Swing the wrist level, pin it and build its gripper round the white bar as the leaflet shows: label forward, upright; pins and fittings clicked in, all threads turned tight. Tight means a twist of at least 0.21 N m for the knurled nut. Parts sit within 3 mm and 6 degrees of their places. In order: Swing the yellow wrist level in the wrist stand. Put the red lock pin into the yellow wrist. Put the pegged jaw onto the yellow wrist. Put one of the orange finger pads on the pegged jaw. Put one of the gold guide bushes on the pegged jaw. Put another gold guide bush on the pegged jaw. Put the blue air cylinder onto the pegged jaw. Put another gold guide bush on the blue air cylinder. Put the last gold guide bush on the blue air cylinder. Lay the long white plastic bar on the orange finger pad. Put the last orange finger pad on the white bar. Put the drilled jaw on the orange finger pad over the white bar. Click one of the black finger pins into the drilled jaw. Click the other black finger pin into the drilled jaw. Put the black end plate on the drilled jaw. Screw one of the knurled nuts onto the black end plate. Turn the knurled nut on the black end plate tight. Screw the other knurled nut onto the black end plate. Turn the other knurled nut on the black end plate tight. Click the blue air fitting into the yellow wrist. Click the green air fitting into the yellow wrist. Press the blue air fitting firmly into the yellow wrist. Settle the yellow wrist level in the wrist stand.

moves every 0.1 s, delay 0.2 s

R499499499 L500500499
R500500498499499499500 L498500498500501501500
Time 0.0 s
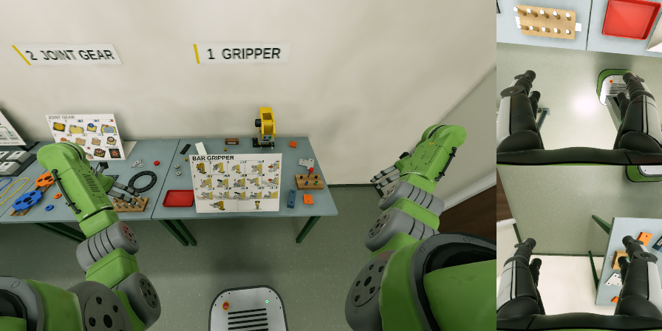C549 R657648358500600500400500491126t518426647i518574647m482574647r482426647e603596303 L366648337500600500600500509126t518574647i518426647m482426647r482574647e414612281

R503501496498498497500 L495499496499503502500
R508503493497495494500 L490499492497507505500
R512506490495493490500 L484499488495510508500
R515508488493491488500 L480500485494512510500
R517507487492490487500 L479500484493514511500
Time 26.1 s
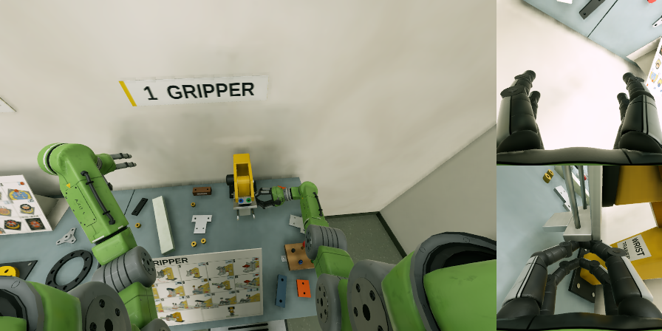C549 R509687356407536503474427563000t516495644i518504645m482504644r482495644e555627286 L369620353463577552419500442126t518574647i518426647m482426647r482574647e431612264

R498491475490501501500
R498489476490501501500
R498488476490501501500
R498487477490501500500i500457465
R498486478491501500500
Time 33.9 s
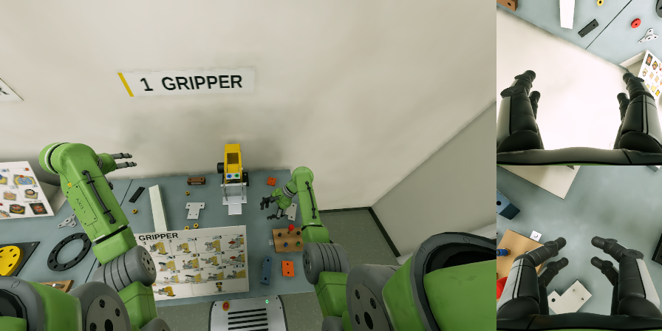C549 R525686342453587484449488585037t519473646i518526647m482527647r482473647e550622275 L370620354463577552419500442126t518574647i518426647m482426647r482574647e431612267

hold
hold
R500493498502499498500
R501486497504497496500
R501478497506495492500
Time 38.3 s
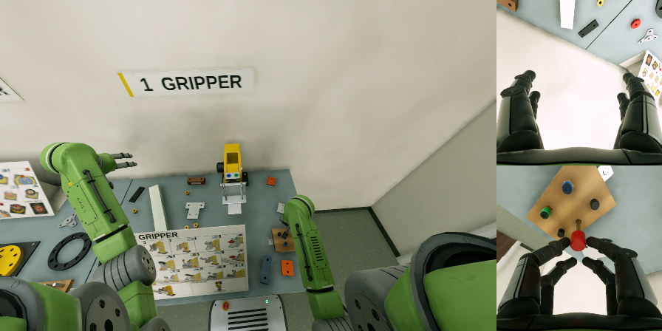C549 R551683327515597522418500557023t519480647i518518646m482511647r482489647e550629237 L369620355463577552419500442126t518574647i518426647m482426647r482574647e431612268

Rt500507498i500491498m500491496r500509496
Rt500521492i500472488m500474484r500526484
R500499499t500531483i500458474m500460469r500540469
R500496499t500534480i500456469m500458465r500542465
R500491499i500456469
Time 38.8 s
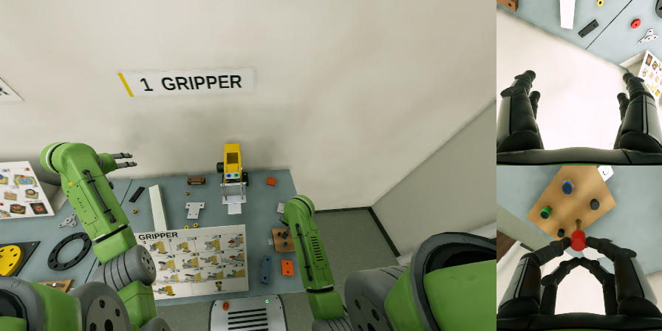C549 R551683327515597522418500557018t519482646i518516646m482506646r482495646e550629237 L369620355463577552419500442126t518574647i518426647m482426647r482574647e431612268

R501484499t500532481
R501478499i500455469
R501476500
R500478500e499497505
R500483499e500499504
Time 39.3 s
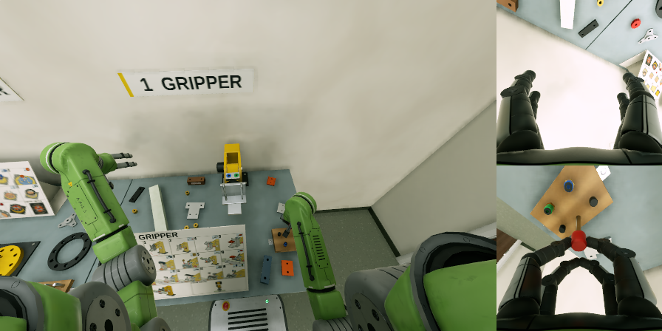C549 R550677327515596522418500557016t519484645i518516646m482505645r482496645e550627237 L369620355463577552419500442126t518574647i518426647m482426647r482574647e431612267

R500489499
hold
R501499500
hold
hold
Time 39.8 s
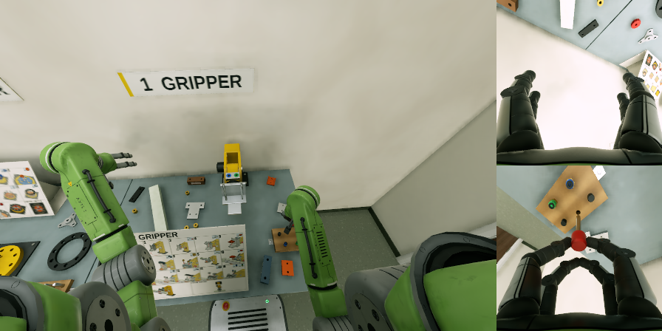C549 R550669327515596522418500557016t519484645i518516646m482505645r482496645e550626238 L369620355463577552419500442126t518574647i518426647m482426647r482574647e431611268

hold
hold
hold
R501499498
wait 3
R498498505499499502500
R495496513499498504500
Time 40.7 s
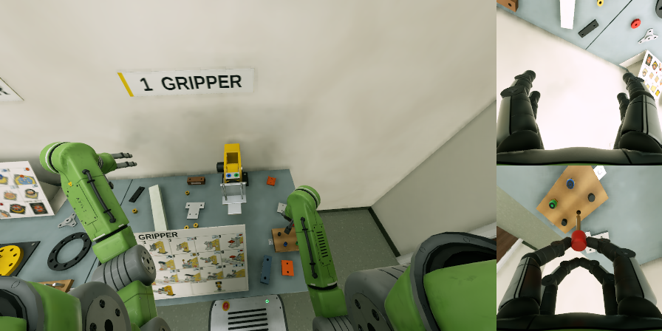C549 R551669327515597522418500557016t519484645i518516646m482505645r482496645e550626238 L369620355463577552419500442126t518574647i518426647m482426647r482574647e431611268

R491493524498497507500
R487490534497496510500
R484488541496495512500
R481488543496495513500
R476489541497495514500
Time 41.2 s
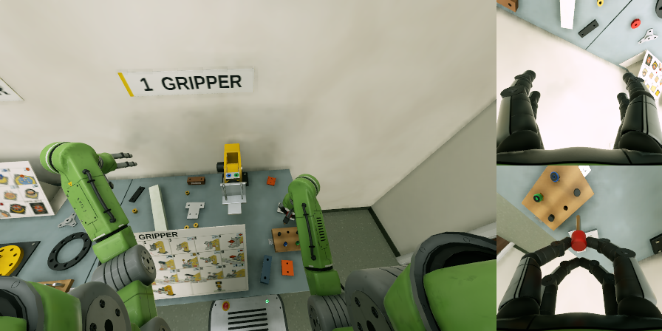C549 R546667337505598519416494554016t519484645i518516646m482505645r482496645e549625250 L369620355463577552419500442126t518574647i518426647m482426647r482574647e431611268

R471490537497495515500
R464494529496494515500
R459498520496494515500
R463506505496494516500
R472515490496494517500
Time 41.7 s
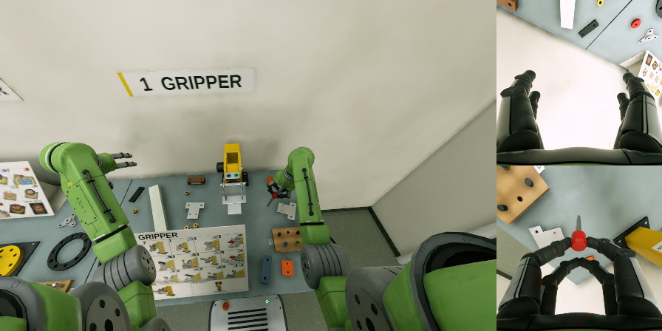C549 R531662357479597510415477547016t519484645i518516646m482505645r482496645e548618275 L369620354463577552419500442126t518574647i518426647m482426647r482574647e431611267

R486523474496494516500
R497528463496495515500
R503528460497495514500
R504526463497496513500
R504520473497497509500
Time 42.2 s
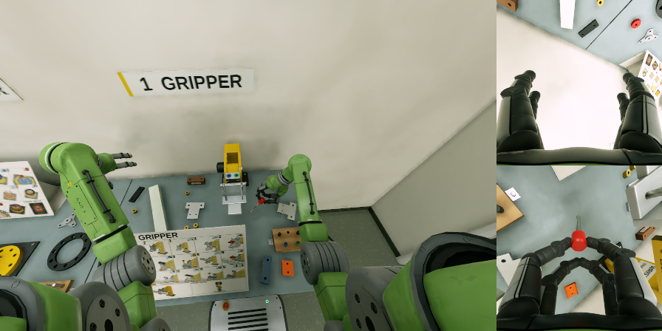C549 R519671350453588499419457541016t519484645i518516646m482505645r482496645e549621273 L370620354463577552419500442126t518574647i518426647m482426647r482574647e431611267

R503513483498498505500
R501506492499498503500
R500501497499499501500
R501499499
hold
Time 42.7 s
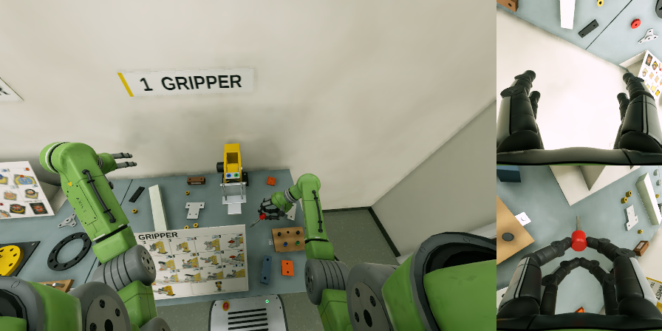C549 R519680338440580493425447538016t519484645i518516646m482505645r482496645e550625265 L370620354463577552419500442126t518574647i518426647m482426647r482574647e431611267

hold
R500494499e500498500 L501494498e500494500
R500486499e500492500 L501486499e500487501
R501478499e500485500 L500478499e499482502
R501478499e500482501 L500478499e499482502
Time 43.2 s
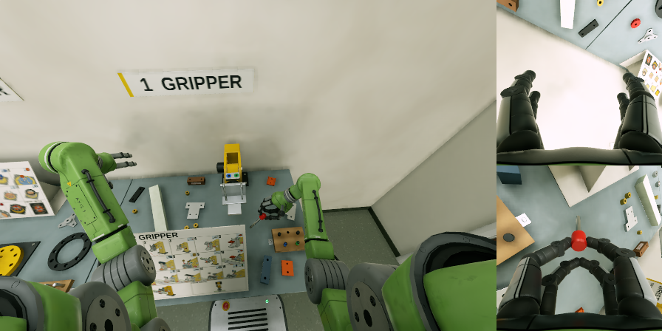C549 R519679337440580492424447539016t519484645i518516646m482505645r482496645e550625265 L370619354463577552419500442126t518574647i518426647m482426647r482574647e431612267

R500482499e500482501 L501481498e499483501
R500483499e500483501 L501483499e500483501
R501483499e500483501 L501483499e500483500
R501484500e500483501 L501483499e500483500
R500489499e500485501 L501488499e501485498
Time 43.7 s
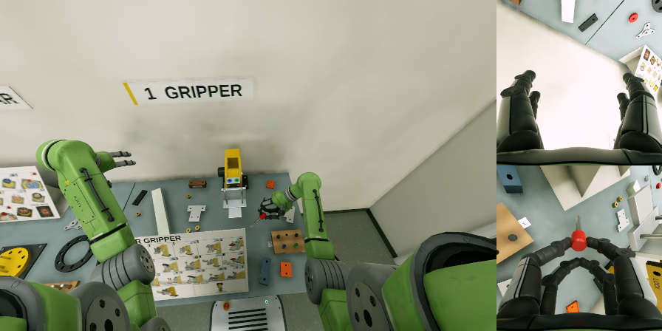C549 R519677337441580492424447539016t519484645i518516646m482505645r482496645e550626265 L370618354463577552419500442126t518574647i518426647m482426647r482574647e431611268

R500495499 L500495499e501493499
Re501498500 Le501499500
Rt499531483i501455468
Re501499500 Le500499500
hold
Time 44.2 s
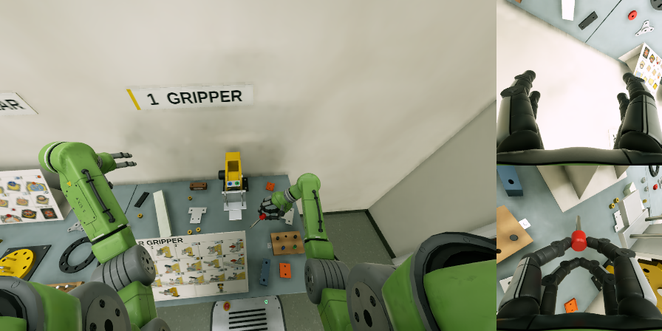C549 R519679338440580492424447539016t519484645i518516646m482505645r482496645e550625266 L369619354463577552418500442126t518574647i518426647m482426647r482574647e431611267

R501499502501500501500
R501498506501501503500
R501498515501502507500
R501498525502503512500
R501498533503503514500
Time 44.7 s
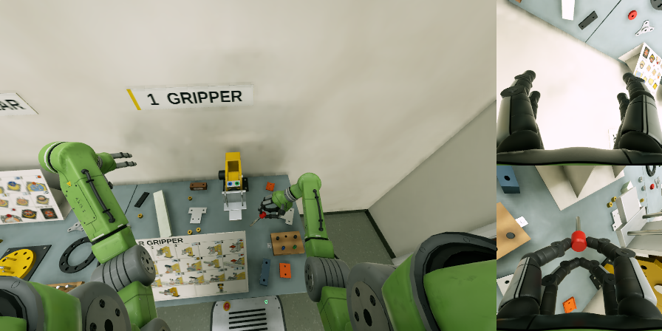C549 R519679340438578494426445539016t518484645i518516646m482505645r482496645e550625267 L369620354463577552419500442126t518574647i518426647m482426647r482574647e431611267

R501498537504504516500
R501497538504504517500
R501497538504504517500
R501497538504505517500 L501499498
R501496538504505517500
